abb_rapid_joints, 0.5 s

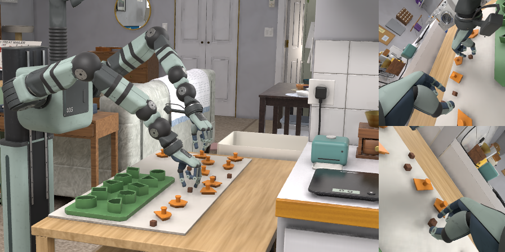R joints 116 4 30 79 18 -1 -24, 638 -72 795, 0 0 -100, 95 31 0, 13, tips 13 21 104, 13 57 106, 5 36 62, -8 34 55. L joints 133 15 30 98 19 -3 -28, 589 92 879, 0 0 -100, -92 38 0, 16, tips 12 -20 104, 12 -59 105, 5 -37 62, -9 -34 55. Torso joints 626. Base. Camera 1435 -1622 1305, -45 87 -18, 89 46 2
T_ROB_R: MoveAbsJ [116.0,4.4,29.7,79.3,18.0,-0.9,-24.2], vmax, fine, tool0;
T_ROB_R: g_MoveTo 13.4;
T_ROB_R: Set_thumb [12.8,20.6,104.3];
T_ROB_R: Set_index [12.9,57.1,105.7];
T_ROB_R: Set_middle [5.5,36.2,62.3];
T_ROB_R: Set_ring [-8.2,33.7,55.2];
T_ROB_L: MoveAbsJ [132.6,14.6,30.4,97.5,18.6,-3.1,-28.5], vmax, fine, tool0;
T_ROB_L: g_MoveTo 15.8;
T_ROB_L: Set_thumb [12.4,-19.7,104.1];
T_ROB_L: Set_index [12.4,-59.3,105.4];
T_ROB_L: Set_middle [5.2,-36.9,62.2];
T_ROB_L: Set_ring [-8.7,-33.6,55.2];
Set_torso [626.0];
Set_base [0.0,0.0,0.0];

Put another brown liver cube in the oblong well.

T_ROB_R: MoveAbsJ [114.4,4.1,29.3,78.4,17.4,-0.1,-24.4], vmax, fine, tool0;
T_ROB_R: g_MoveTo 2.5;
T_ROB_R: Set_thumb [12.8,26.0,104.3];
T_ROB_R: Set_index [13.5,48.1,105.6];
T_ROB_R: Set_middle [5.5,35.7,61.9];
T_ROB_R: Set_ring [-8.2,33.6,54.5];
T_ROB_L: g_MoveTo 16.1;
T_ROB_L: Set_thumb [12.6,-19.6,104.0];
T_ROB_L: Set_index [12.3,-59.0,105.4];
T_ROB_L: Set_middle [5.0,-37.2,62.1];
T_ROB_L: Set_ring [-8.7,-33.6,55.3];
Set_base [0.0,-0.1,0.0];
